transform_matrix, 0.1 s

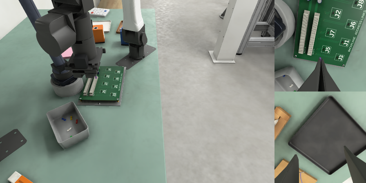R 396 -297 118, -1 -3 -100, 2 100 -3, 75. L 107 48 90, -1 -1 -100, 79 62 -1, 1. Camera 497 -204 438, -47 54 -70, 77 64 -2
right matrix: -1.000 0.017 -0.005 0.396 0.017 0.999 -0.035 -0.297 0.005 -0.035 -0.999 0.118; gripper: 0.075
left matrix: -0.617 0.787 -0.010 0.107 0.787 0.617 -0.011 0.048 -0.003 -0.015 -1.000 0.090; gripper: 0.001

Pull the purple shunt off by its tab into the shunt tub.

left matrix: -0.618 0.786 -0.009 0.118 0.786 0.618 -0.012 0.001 -0.004 -0.015 -1.000 0.088; gripper: 0.000
